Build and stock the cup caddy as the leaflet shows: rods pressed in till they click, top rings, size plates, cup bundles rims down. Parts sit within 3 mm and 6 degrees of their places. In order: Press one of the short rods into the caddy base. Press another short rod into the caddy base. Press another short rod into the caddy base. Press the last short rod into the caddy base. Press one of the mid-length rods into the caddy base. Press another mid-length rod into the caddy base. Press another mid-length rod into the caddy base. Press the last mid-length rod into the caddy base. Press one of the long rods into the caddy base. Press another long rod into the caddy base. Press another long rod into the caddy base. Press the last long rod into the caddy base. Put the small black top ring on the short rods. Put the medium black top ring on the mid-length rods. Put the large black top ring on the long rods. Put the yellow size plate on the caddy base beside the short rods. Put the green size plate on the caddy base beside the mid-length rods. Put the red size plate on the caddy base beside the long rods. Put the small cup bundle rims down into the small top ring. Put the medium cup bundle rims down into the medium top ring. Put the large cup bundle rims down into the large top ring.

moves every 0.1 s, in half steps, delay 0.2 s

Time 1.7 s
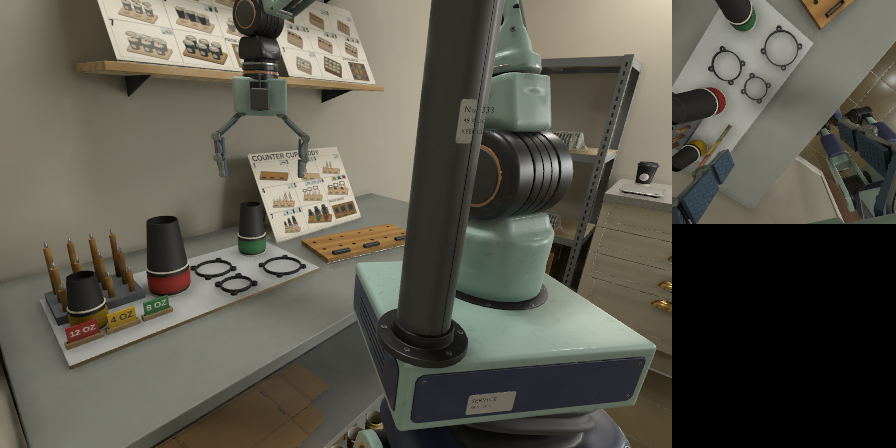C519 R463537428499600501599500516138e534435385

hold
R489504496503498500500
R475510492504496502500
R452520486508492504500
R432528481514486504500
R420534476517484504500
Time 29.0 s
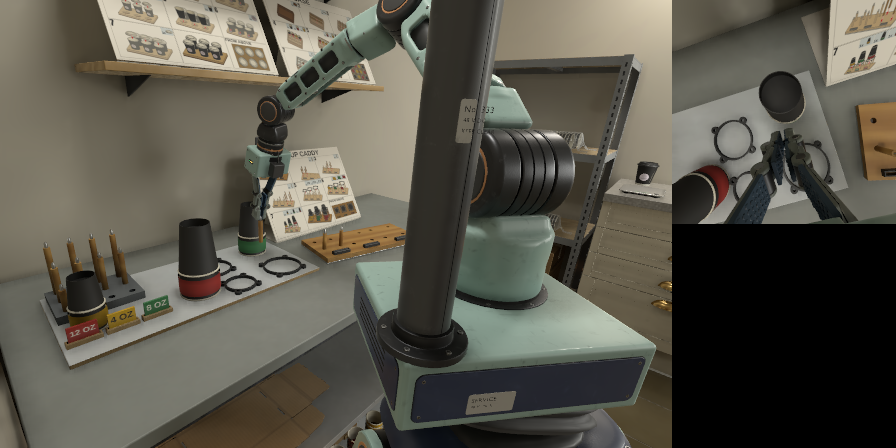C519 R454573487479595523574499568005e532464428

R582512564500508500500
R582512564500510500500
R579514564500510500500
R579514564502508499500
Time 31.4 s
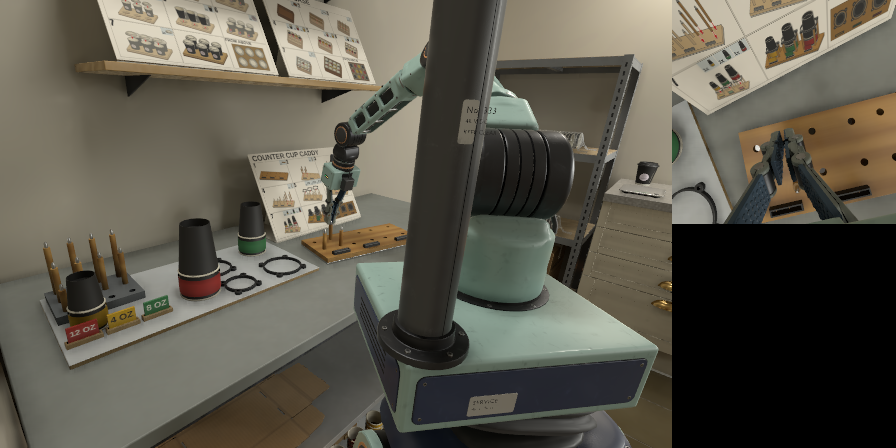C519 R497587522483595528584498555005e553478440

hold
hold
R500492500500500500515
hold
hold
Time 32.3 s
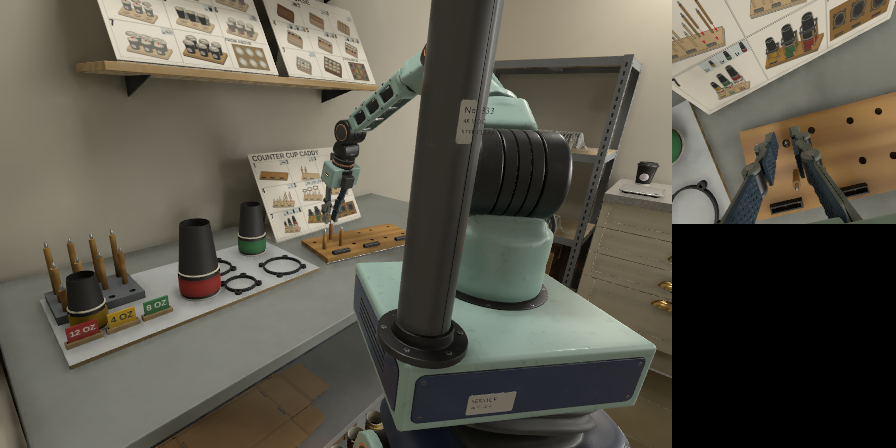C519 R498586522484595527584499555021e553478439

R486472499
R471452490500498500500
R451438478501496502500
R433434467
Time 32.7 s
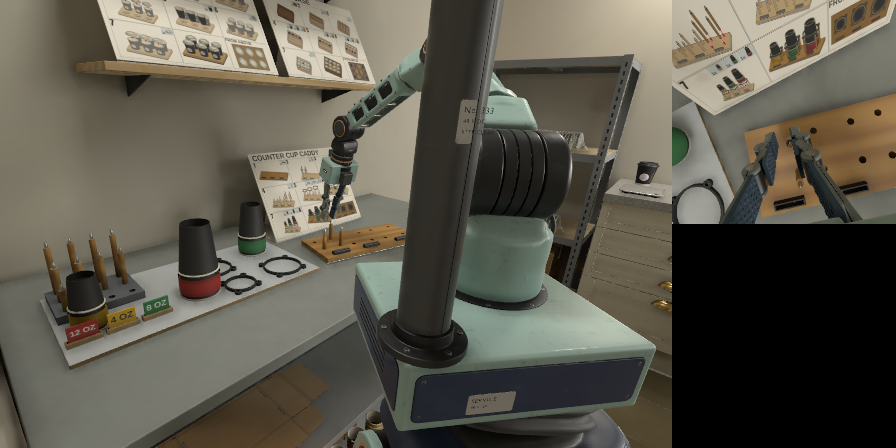C519 R495580521483595527583499555021e552475438

R423442455500496500500e471464477
R418458446500496500500e470468476
R417468441501496502500e464470475
R416478437501496502500e460474476
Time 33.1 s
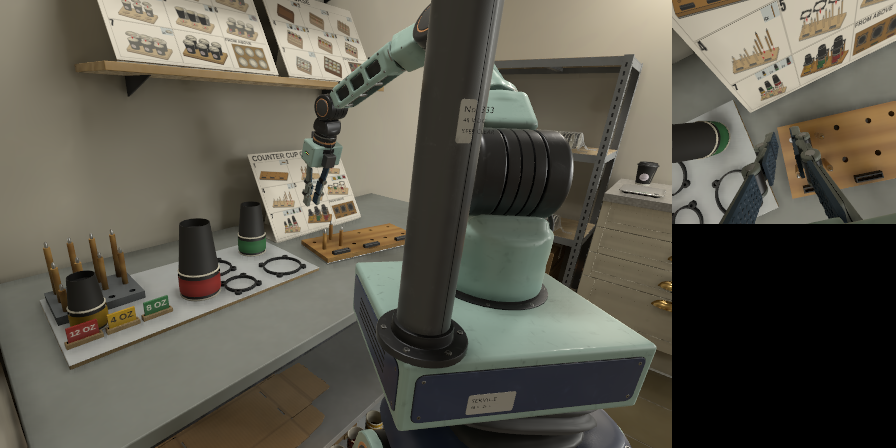C519 R479568512482594528582499558021e546467433

R418482436e458478478
R417488434501496502500
R415490433
R418490433501496502500
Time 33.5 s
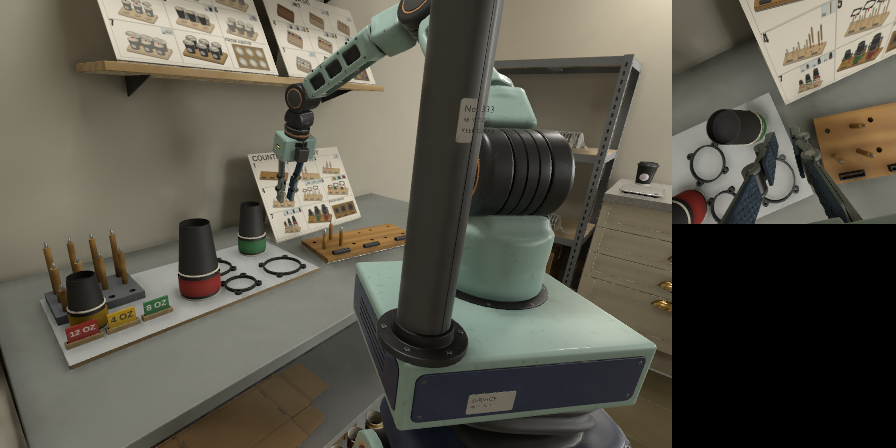C519 R460564497480594528580499560021e536462427

R417492428500496503500
R418494430500496503500
R418496430501496502500
R419498427501496502500
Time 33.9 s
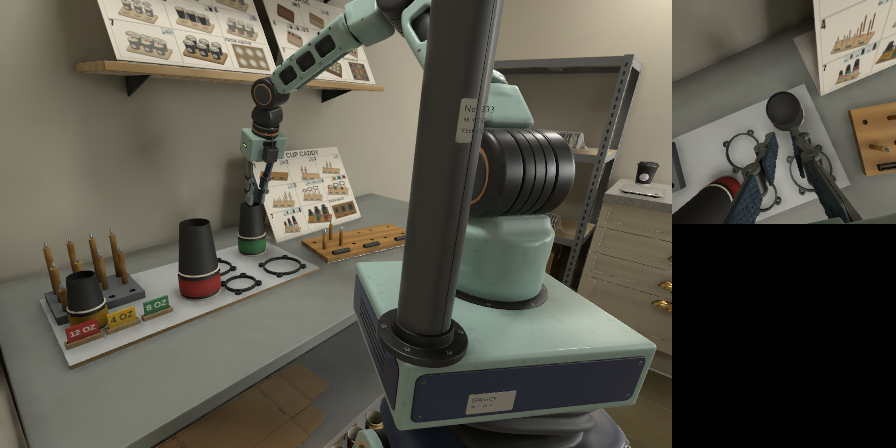C519 R442562482478593528579500562021e526459422

R420498426501496502500e454504479
R423498429500496500500
R420502426501496502500
R422506425501496502500
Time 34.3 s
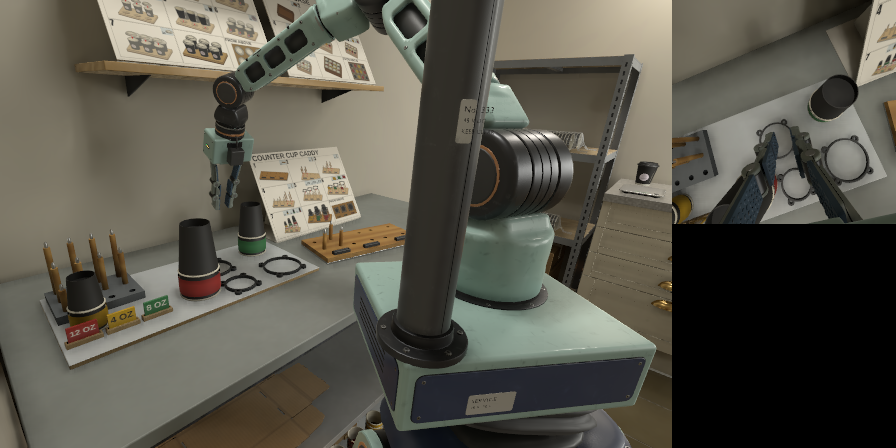C519 R425562466477593528577500564021e515460416

R426510424501496502500
R427512425501496502500
R426516421501496502500
R429520421501496502500
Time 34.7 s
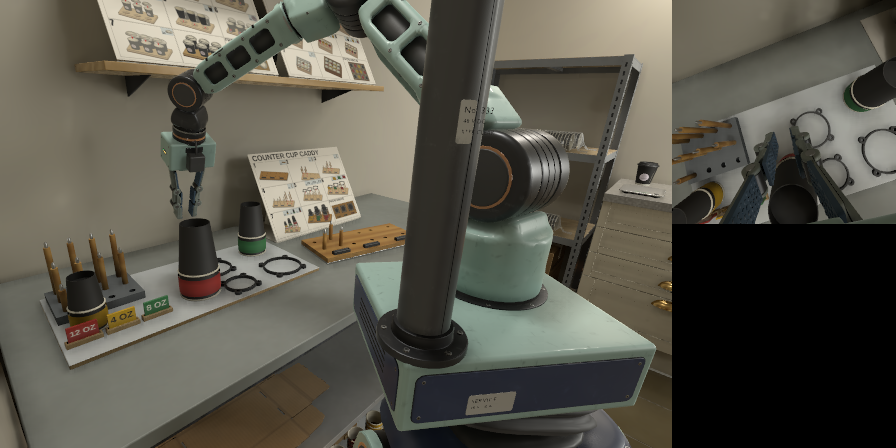C519 R408564449475593529575500566021e503462410

R432522421501496502500e450526474
R433524423503496503500
R431528420503496503500
R433530420501496502500
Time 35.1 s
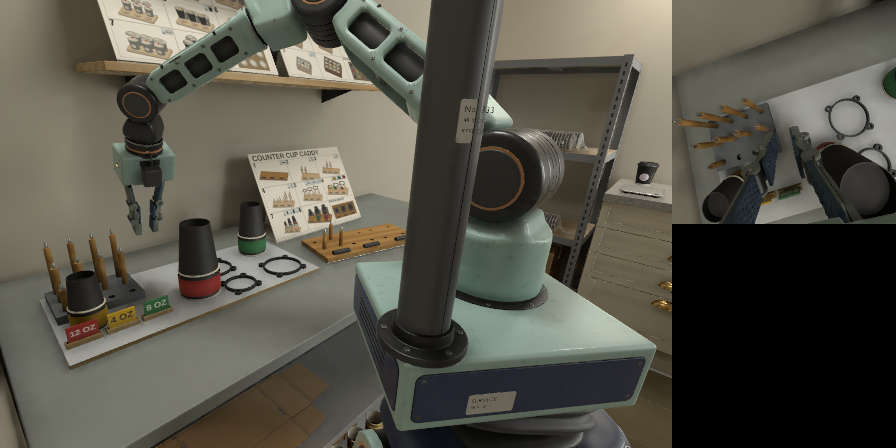C519 R393568431473592529573500568021e491468403

R435532422501496502500
R436534423501494504500
R439534423
R450530437501496502500
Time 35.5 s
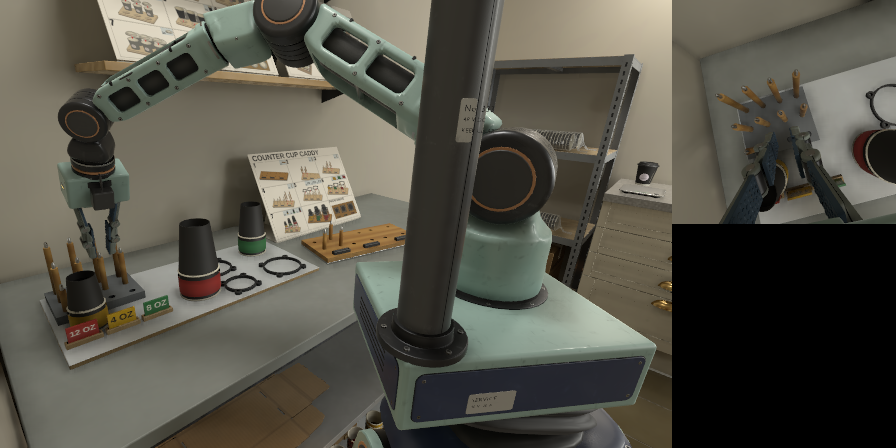C519 R379575414471591529571500571021e480477394

R463522455
R480512475
R492504491
hold
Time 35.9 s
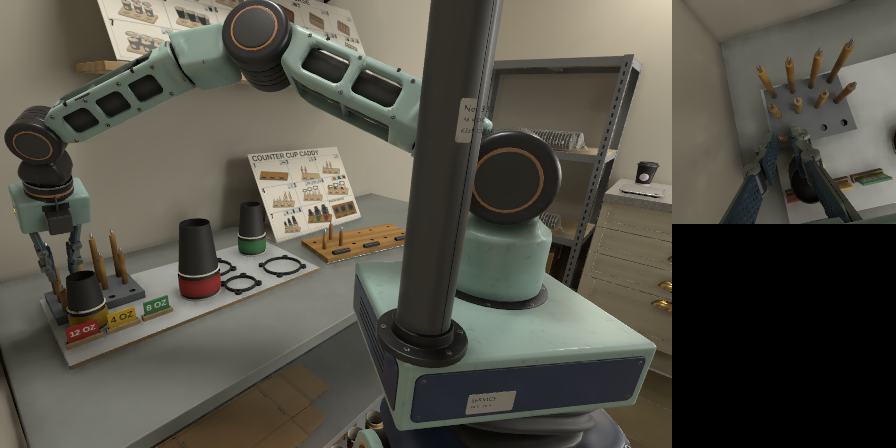C519 R371580403471591529570500572021e473485387

hold
hold
R495512504
R491524508
R489530509
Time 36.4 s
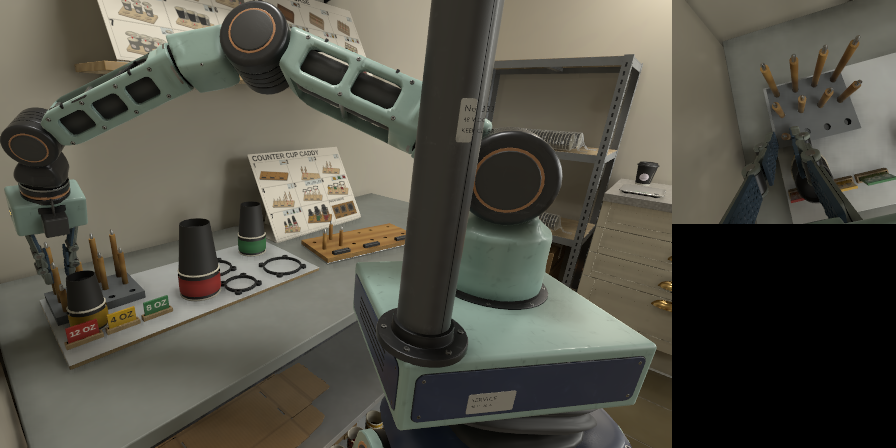C519 R370580403470591529570500572021e473486387

R491524508
R495512504
R498504501
hold
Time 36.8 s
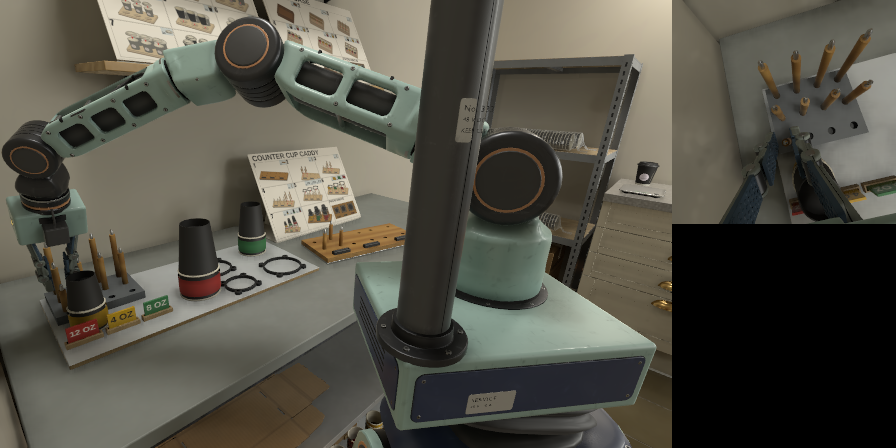C519 R368586405471591529570500572021e471491387

R500500500501500502479
hold
hold
hold
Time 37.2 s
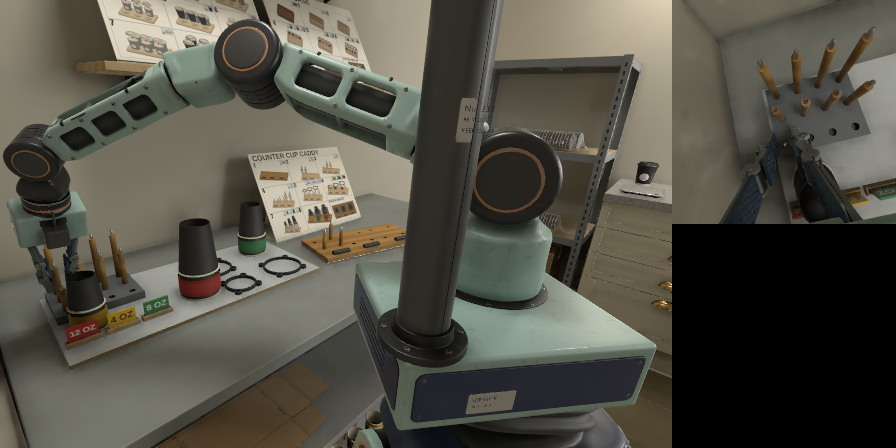C519 R368586405470591529570500572013e471490387

hold
hold
R500496500
R500478500
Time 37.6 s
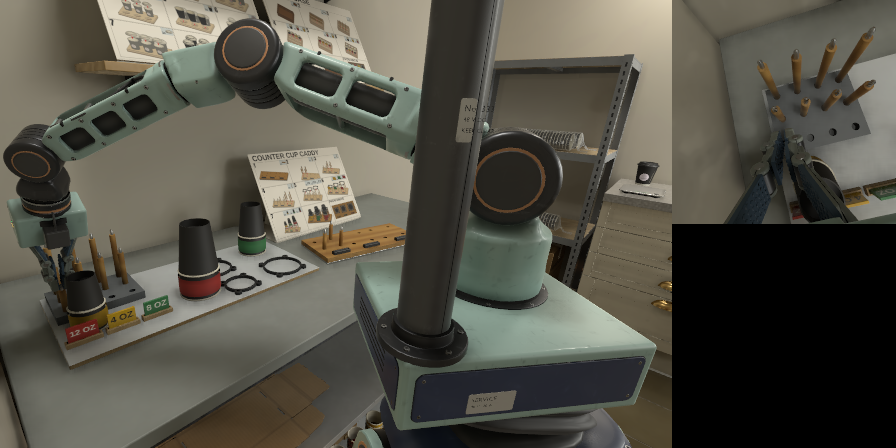C519 R368586405470591529570500572005e471490387

R501458502
R512450511e518472516
R525450524499500498500e527462527
R546456545
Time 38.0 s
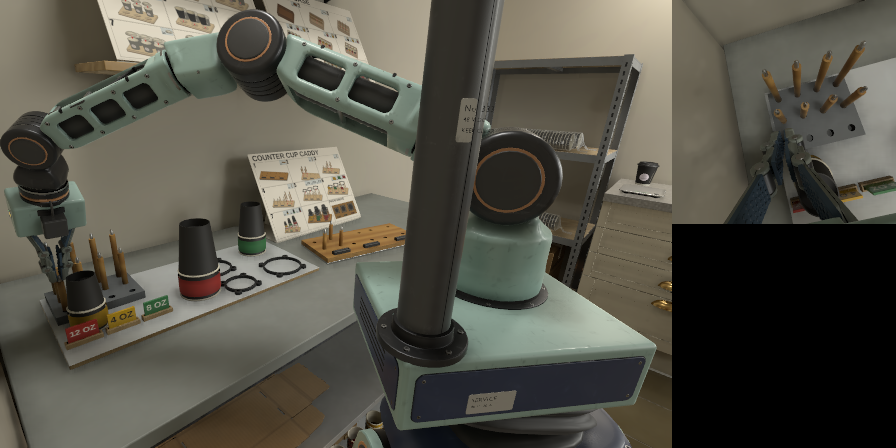C519 R369579406470591529570500572005e473486388

R562462563
R573472572
R577476574499498498500
R577480574
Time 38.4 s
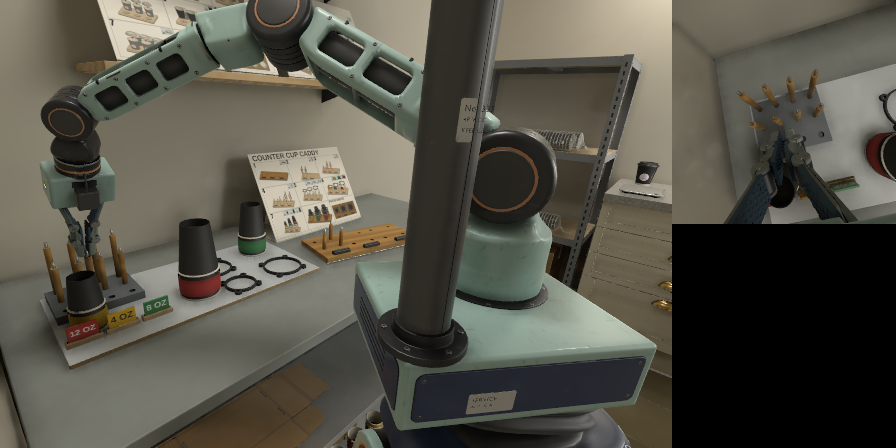C519 R381570418470591529569500572005e484473397

R577482574
R577486574
R580486574
R580488574e563476536
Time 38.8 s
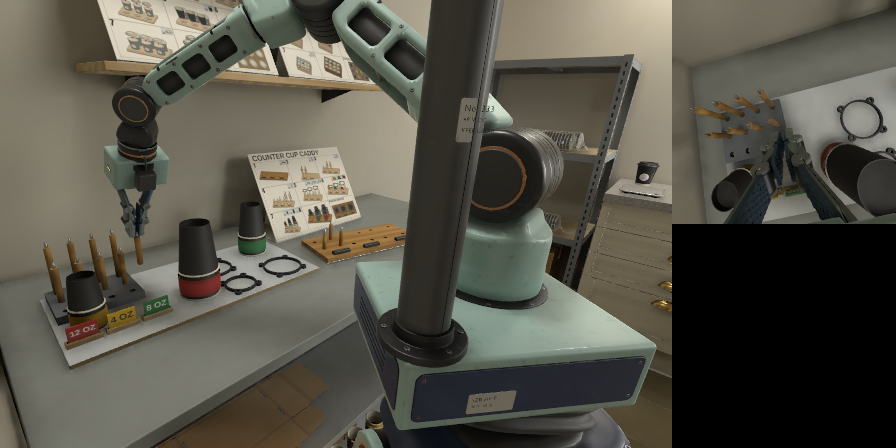C519 R398566435469591528569500573005e497463405

R580490574
R580496574500498500500
R579498573
R579500573
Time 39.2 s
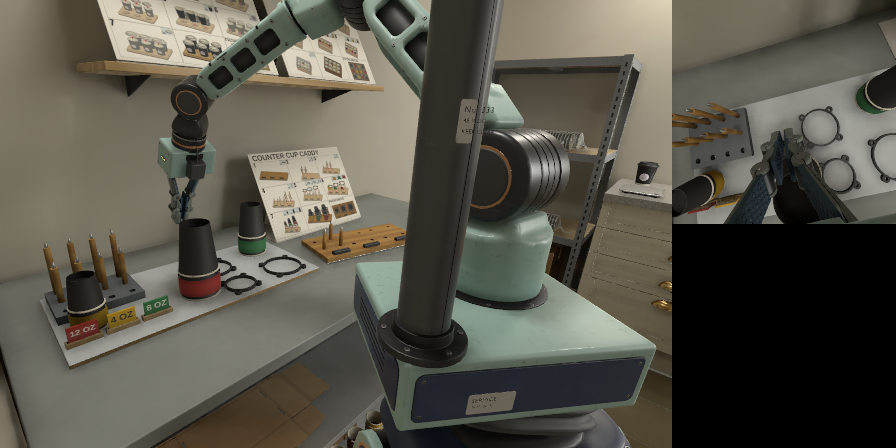C519 R416565451469591528568500573005e511458412

R581504573
R582506570499500498500
R582510570
R581514573
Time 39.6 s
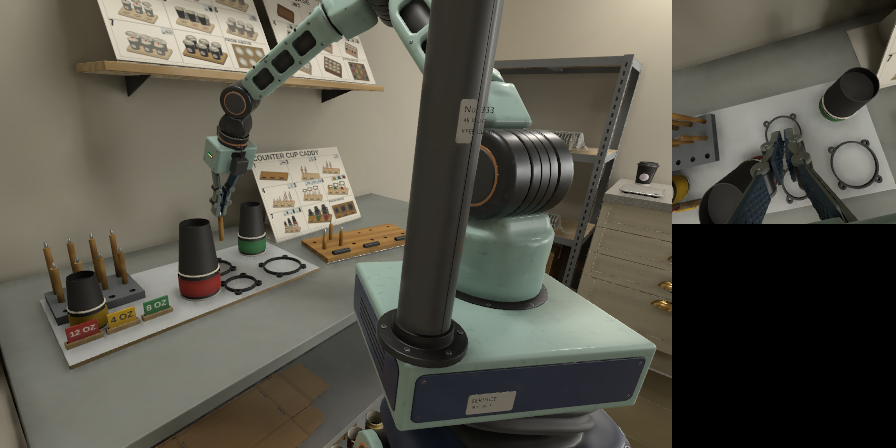C519 R433565467469591528568500573005e524456417

R580518571e558514532
R579520567e559518534
R580522568502498499500
R582522570
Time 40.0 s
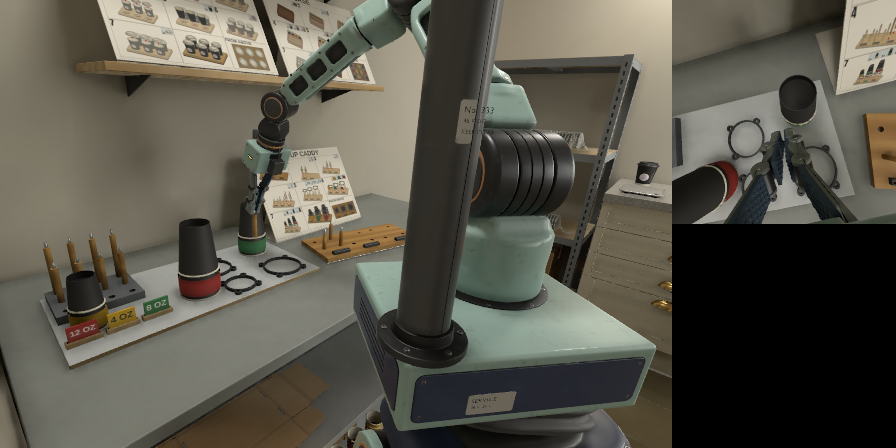C519 R451569483470591528568500573005e536459425

R580524568
R580526568
R580528568
R576528567501500502500
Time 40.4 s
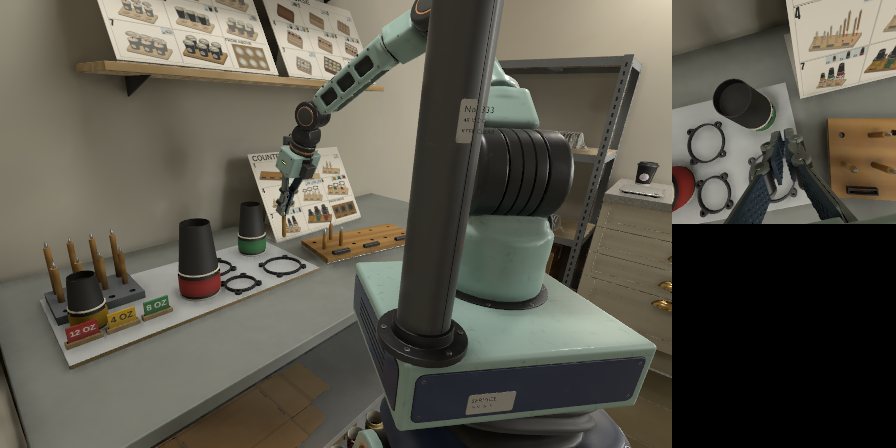C519 R469574498470591528567499574005e548465431

R571528560
R553522545
R533514530
R516506516
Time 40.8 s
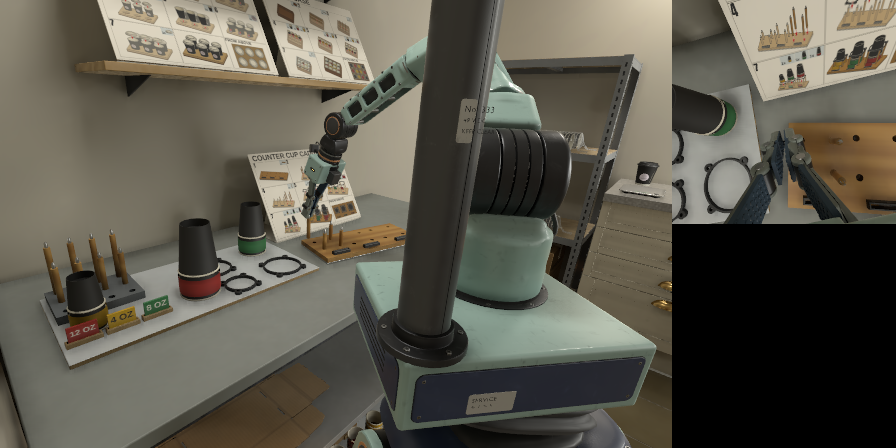C519 R483580511469591528567500574005e558473436

R507502505
hold
hold
R499512498500498500500
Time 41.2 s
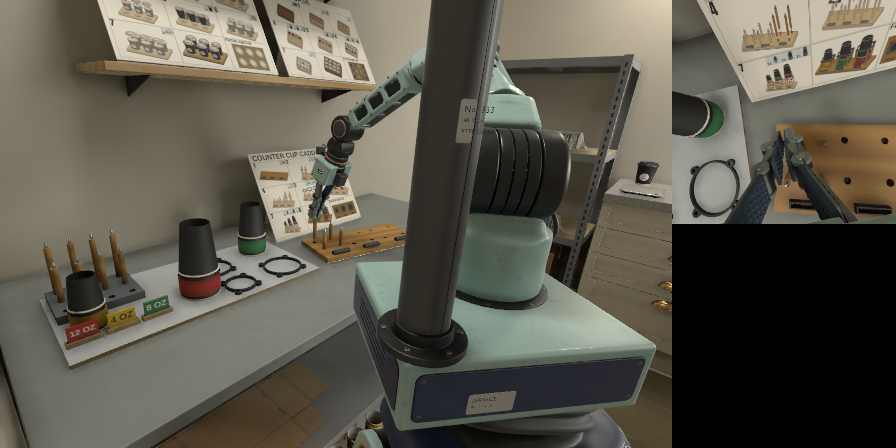C519 R486581513470591528567499574005e559474437

R499524498
R500528500e502518509
R500526500
R500526500
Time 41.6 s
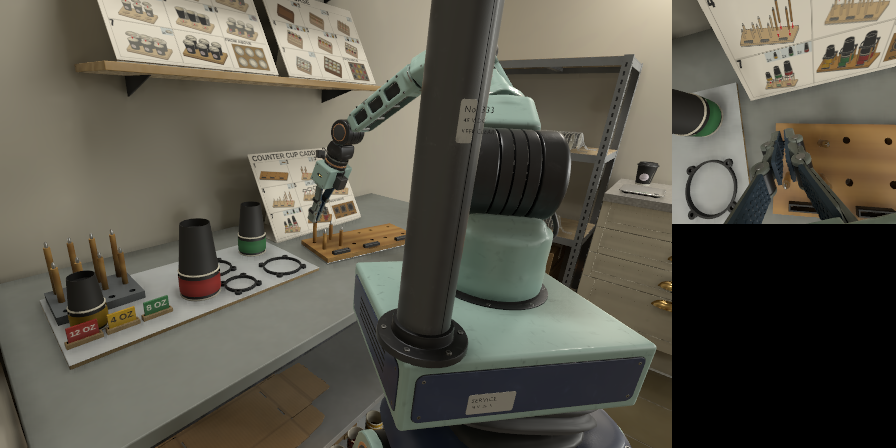C519 R486585513469591528566499575005e559476438

R500526500
R502524499
R502524499
R500508497
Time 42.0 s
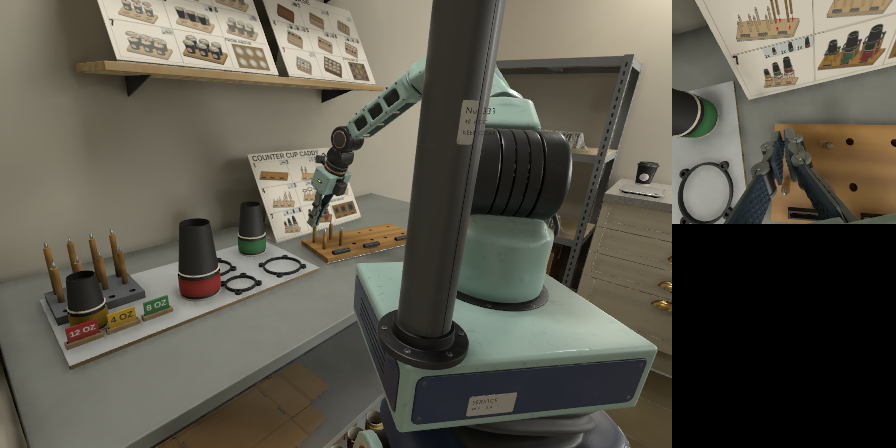C519 R485587513469590529566499575005e558478439

R500494497
R502490499
hold
hold
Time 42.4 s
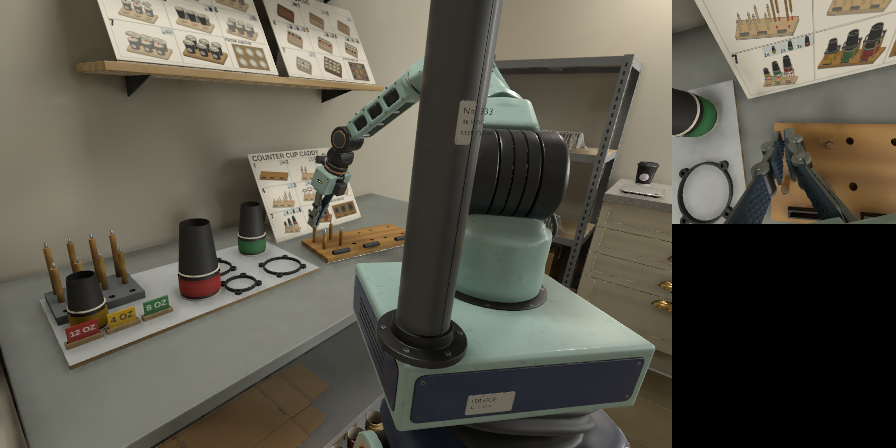C519 R486587513469591528566499575005e559478439

R499490498500500500515
hold
R502494499
hold
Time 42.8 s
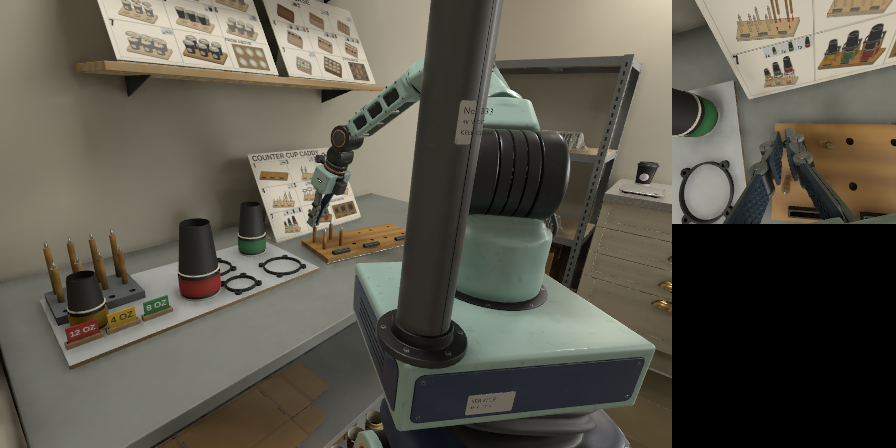C519 R485586513469591528566499575018e559477439

R493494501
R479480499
R460468489
R442462468
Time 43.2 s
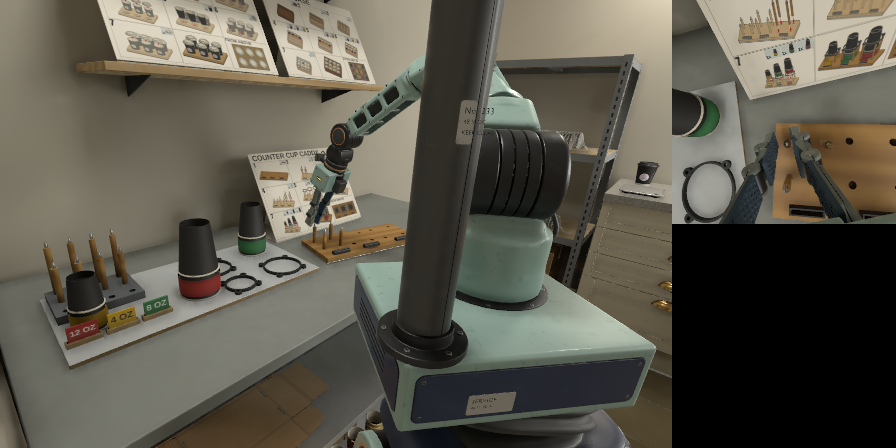C519 R484584513469591528566500575021e558476438

R430466447
R427472434500502500500
R427482428e450462474
R429486427e450468474
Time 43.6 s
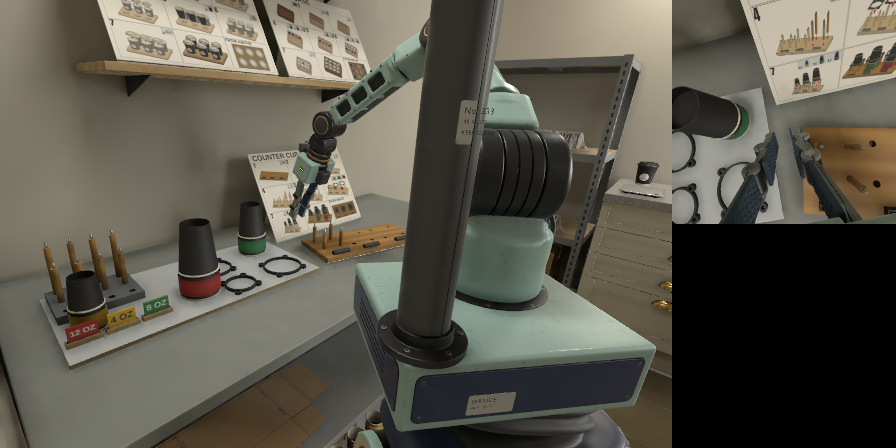C519 R469577503469591528567500574021e548468434

R427490425e444472471
R426492426e442476471
R424492428499502498500e442482471
R422492432e440488472
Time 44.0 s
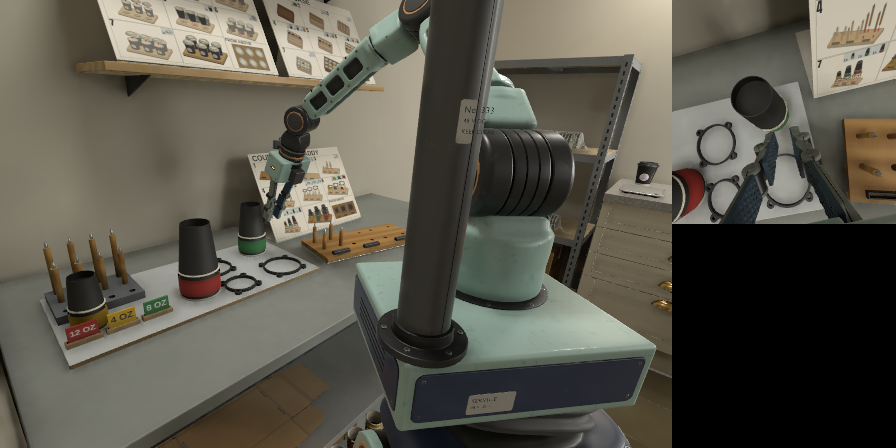C519 R453574486469591528567500574021e536462427

R418494433e439492473
R416494437e440496475
R415496438e440504475
R415496438500502500500e440508475
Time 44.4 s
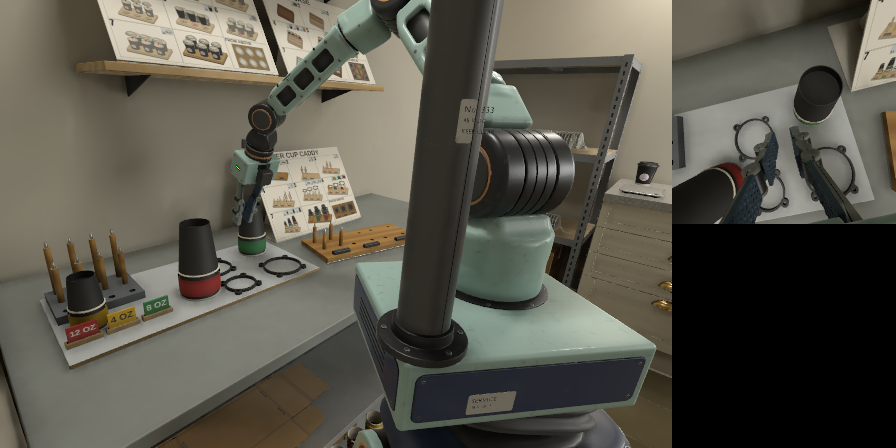C519 R436573471470591528568500574021e523460421

R416496440
R413498439
R413502439
R416502440
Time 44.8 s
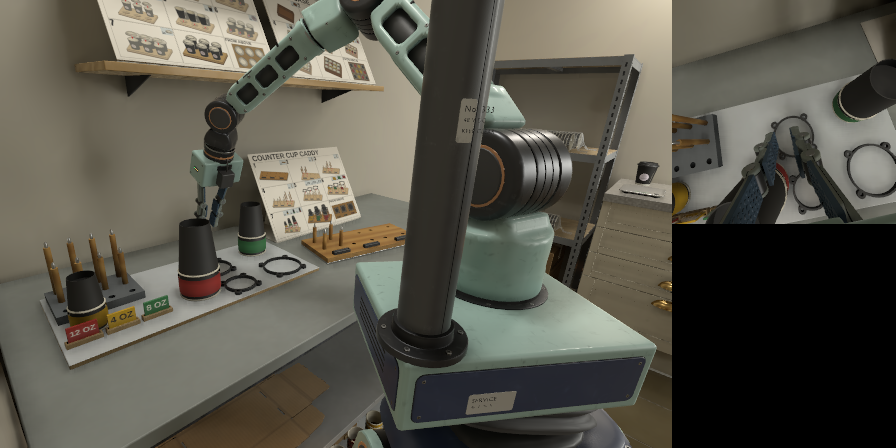C519 R417572458470591528568500573021e509463415

R418500438501502502500
R414502437
R415502438
R423502445e448538475
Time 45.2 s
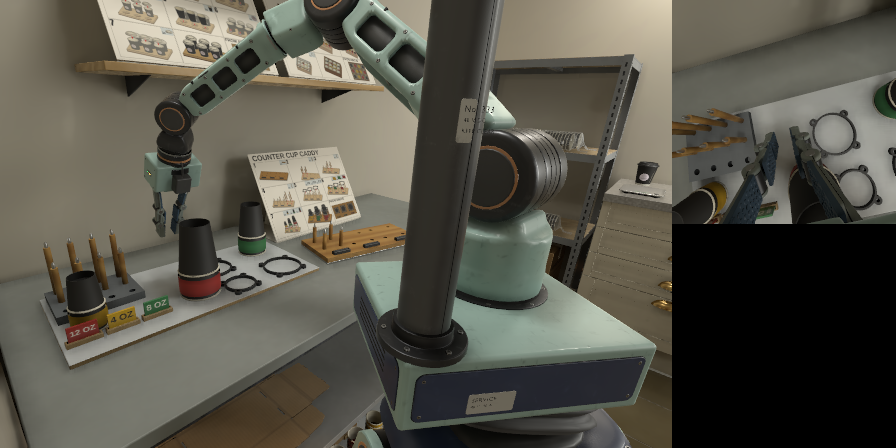C519 R398572444470591528569500572021e496468408

R438502453
R453502466
R471500477
hold
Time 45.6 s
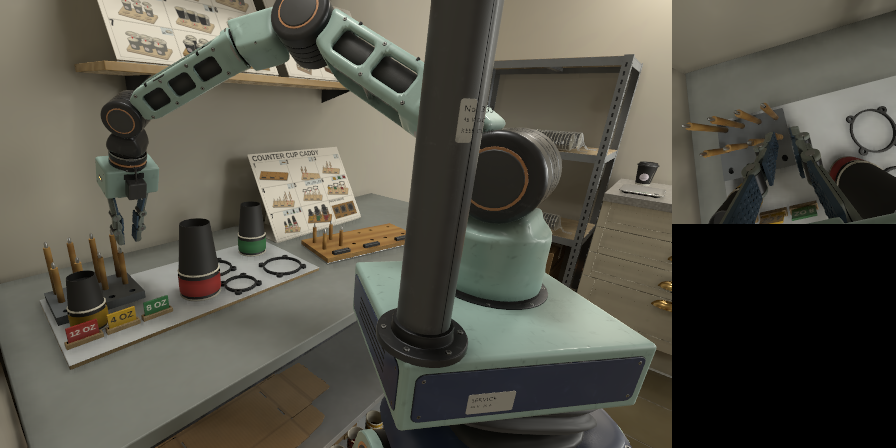C519 R385573433471591529569500572021e486476403

hold
R500500500498500501500
hold
hold
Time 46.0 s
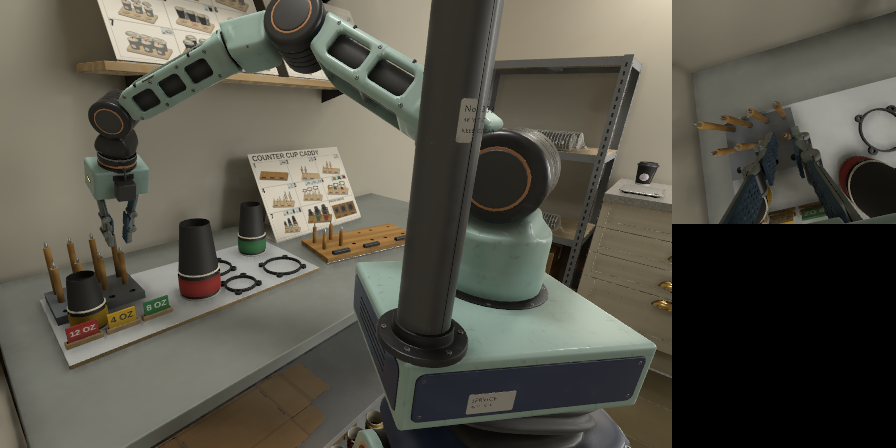C519 R383573432470591528569500572021e485477403

R495512507
R491524510
R489528512
R491522508
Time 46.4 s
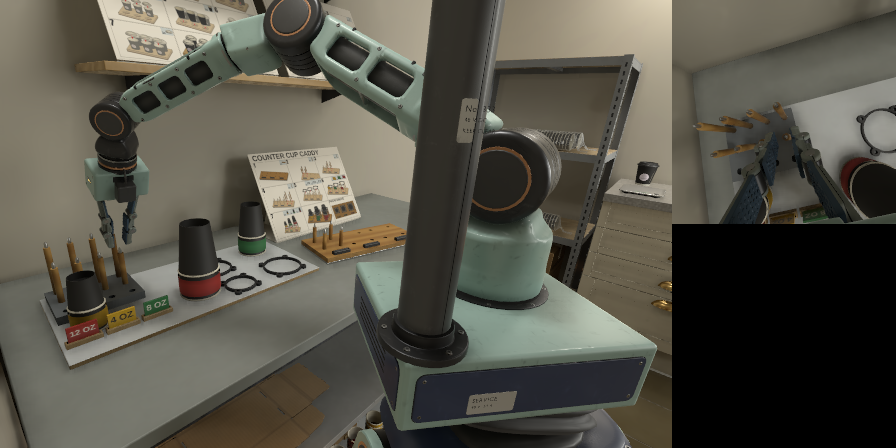C519 R382576433470591528569500572021e484479403

R495512504
hold
hold
R500500500500502500479
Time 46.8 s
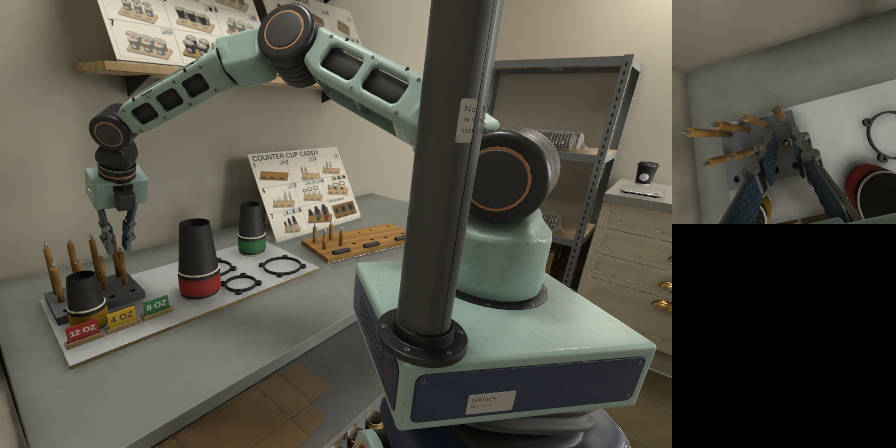C519 R381579434470591528569501572021e483482403

hold
R500500500
hold
hold
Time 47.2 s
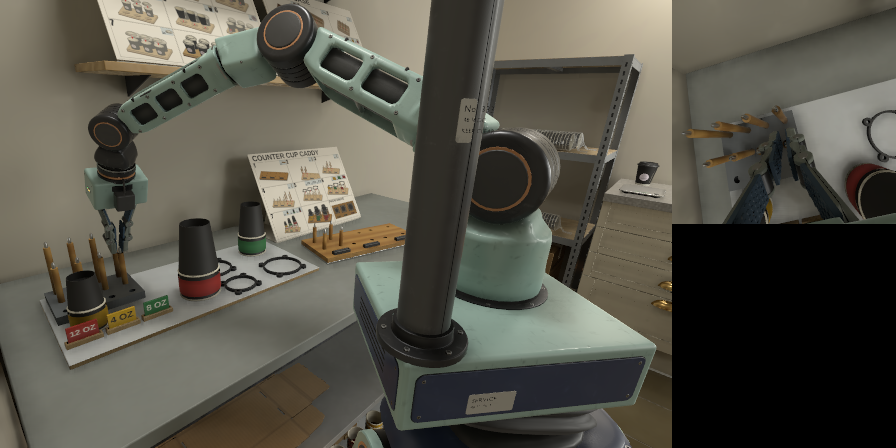C519 R381579434470591528570501572005e482482403

hold
R500496500
R500480500
R501460502
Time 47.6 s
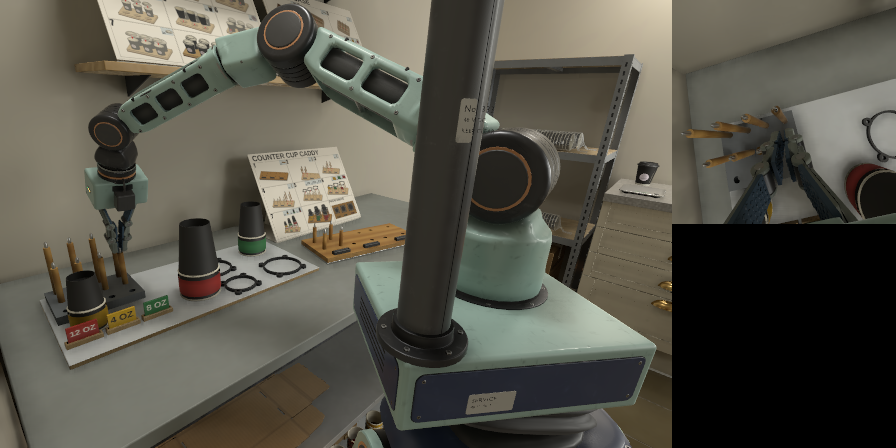C519 R381578435470591528570501572005e482482403

R510444509
R524438519
R545444535500502500500
R566452552500504500500
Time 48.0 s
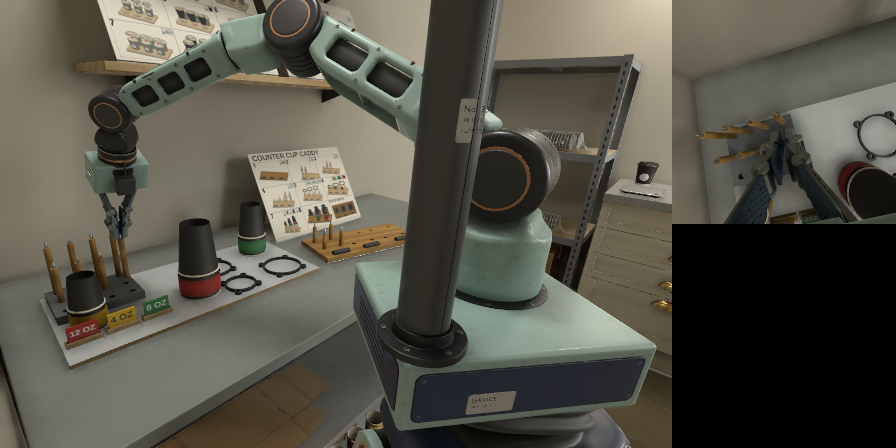C519 R383567437470591529570501572005e487475404

R577462561e564454530
R581468563499504498500e564462530
R581474563499504498500e563464526
R581476563499504498500e561468520
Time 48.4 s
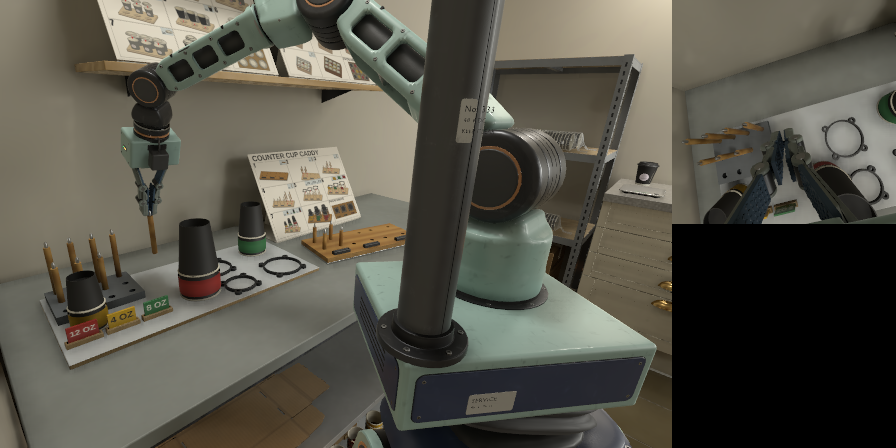C519 R399558449470591530572501570005e500465409

R584478563499504498500e561470517
R584482560499504498500e561474517
R584484563502504499500e560478515
R585486562502504499500
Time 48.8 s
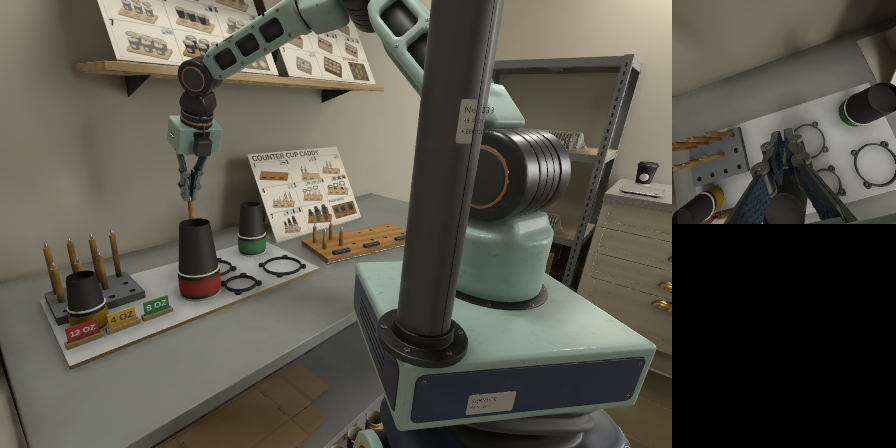C519 R417554463472591530574501568005e514458413

R587488561499504498500
R590488561499504498500
R588492559500504500500
R590494558500504500500
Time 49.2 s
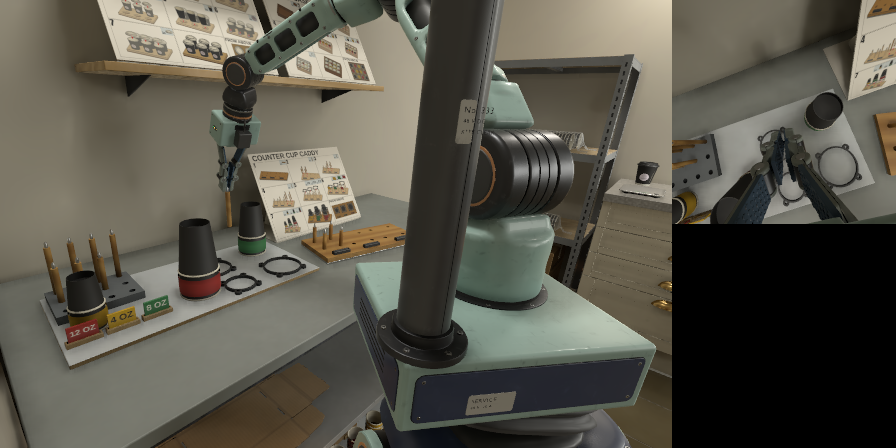C519 R436551477473591531576500566005e526454416

R589500554499504498500
R590502555
R590506552502504499500
R593508550e556502511
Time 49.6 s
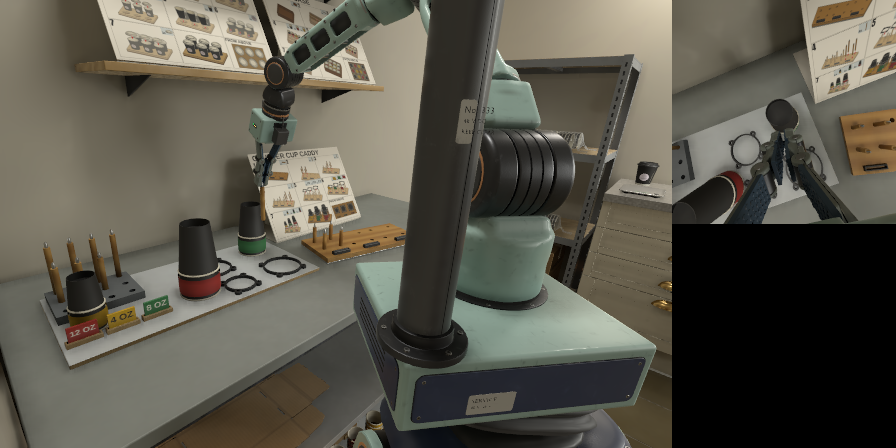C519 R456550489474591531577500564005e538452418

R593512550500504500500
R595516548499504498500
R594520547500504500500
R595522546500504500500
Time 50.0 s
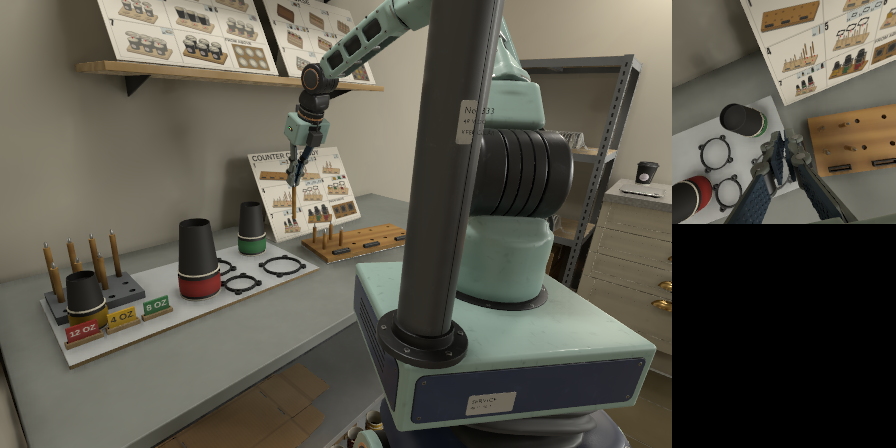C519 R476553500475591532579500562005e550453420

R594526544500504500500
R594526544502504499500
R594530541502504499500
R593532540500504500500e552526516
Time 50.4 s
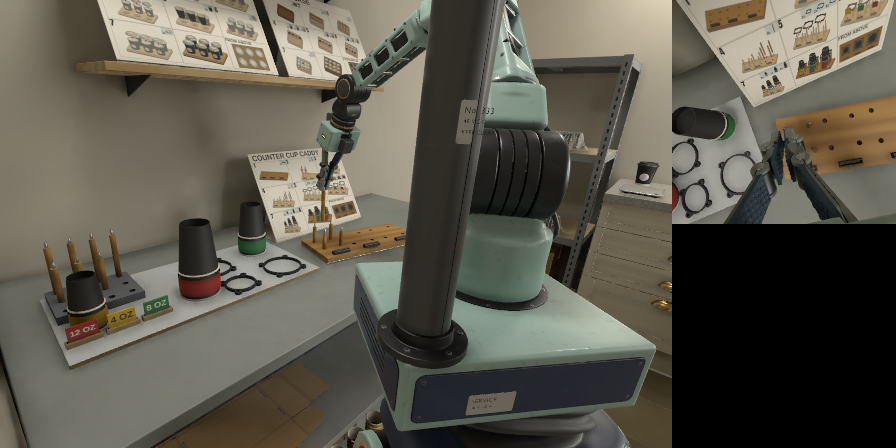C519 R497558510476591533580500559005e560456423

R594536538500504500500e554532518
R593538537502504499500e551532515
R587536532502504499500e544530513
R581534529500504500500e539528509
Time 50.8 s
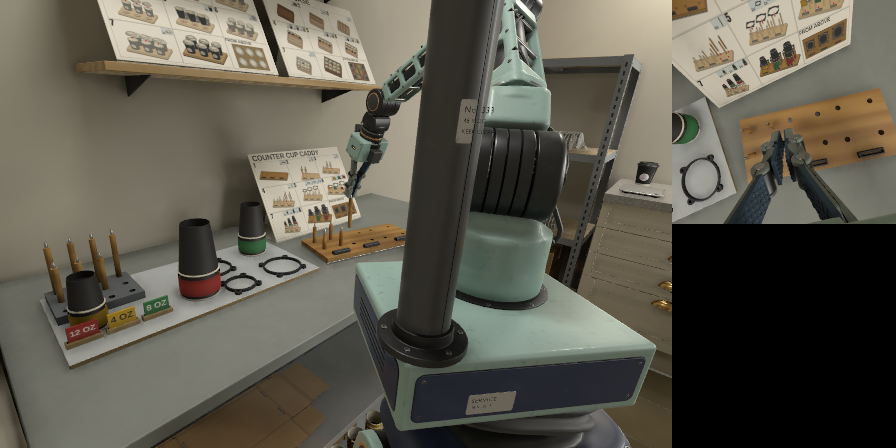C519 R517566519477591534582499557005e572463427

R562528521500504500500e529524507
R540520514e519516505
R519508507
hold
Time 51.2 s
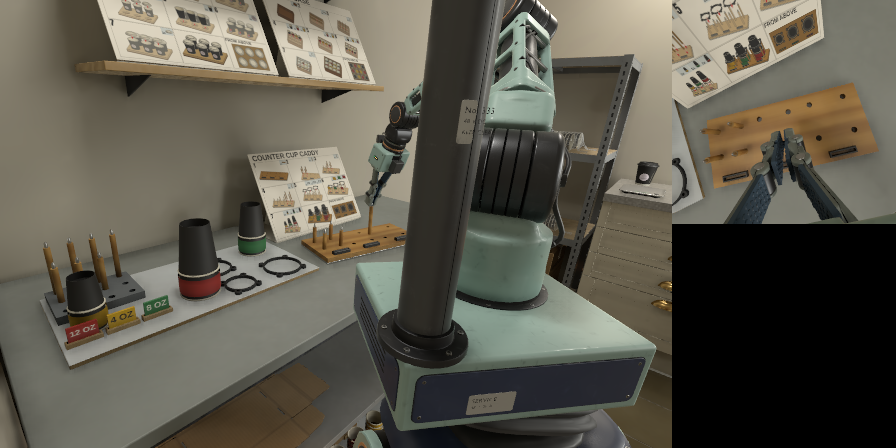C519 R531572524478591535583499555005e579468428

hold
R499500498
R502504499
R500514497498500501500
